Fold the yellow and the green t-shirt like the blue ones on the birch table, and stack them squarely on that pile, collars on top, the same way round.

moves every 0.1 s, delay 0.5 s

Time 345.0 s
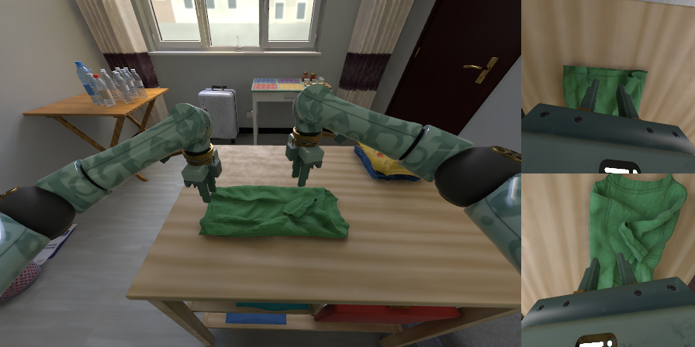C539 R530587347500600500526500403032e581541298 L464593337500600499517500599032e410556292 E500539

R490494491501510500500 L498493503500508500500
R489494491500511499500 L498494503500508500500
R489494491500512500500 L497494504500509500500
R487494490500513500500 L497494504500510500500
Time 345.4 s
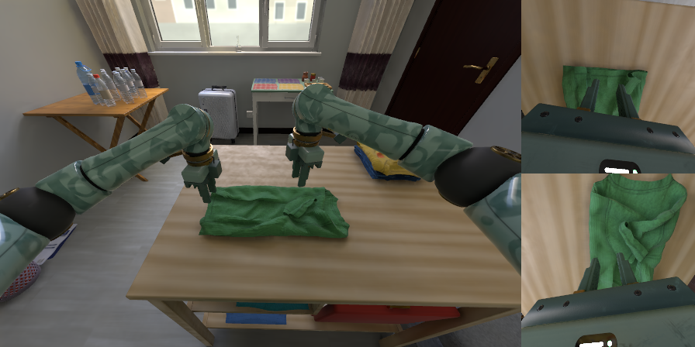C539 R530587347500600499526500403035e581541298 L464593337500600500517500599032e410556292 E500539

R487494489500514500500 L497493504500511500500
R485494489500514500500 L497493504500511500500
R484494489500515500500 L497493504500511500500
R482495489500515500500 L497494504500511500500
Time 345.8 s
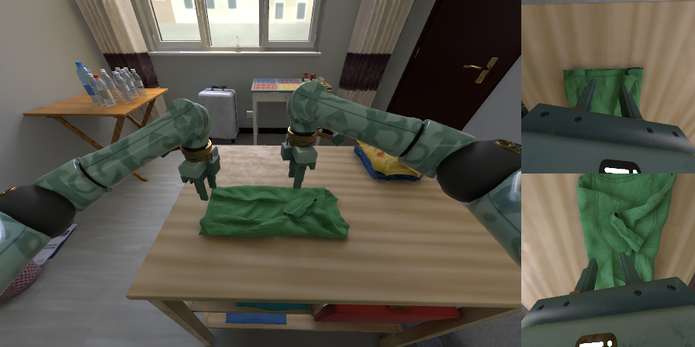C539 R526585344500600500511500401040e581538298 L463591338500600500528500596040e410555292 E500539

R481495489500516500500 L497494505500512501500
R481496489500516500500 L498495505501513500500e501496502
R480497488500517500500 L498495504501513500500
R479497488499517500500 L498496504500513500500
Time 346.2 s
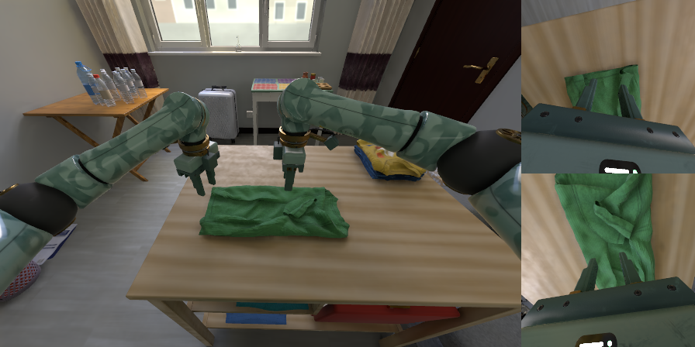C539 R519582339500600500488500401040e578534299 L461588341501600500544500590040e412554293 E500539

R477497488499518500500 L499497504500513500500
R476499489500518500500 L500499504500514500500e502496501
R473500488500518500500 L500500503500514500500
R471500487500518500500 L500499504500514500500
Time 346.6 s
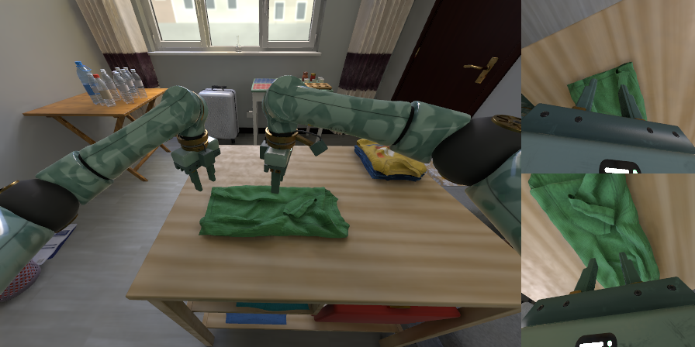C539 R512581335500600500468500405040e574530299 L460586342500600500558500581040e412553293 E500539

R469502487500518500500 L500500504500513500500
R467502488501518500500 L500500504501513500500
R466502487500518500500 L500500503501514500500e501498501
R467502487500517501500 L500499502500514500500
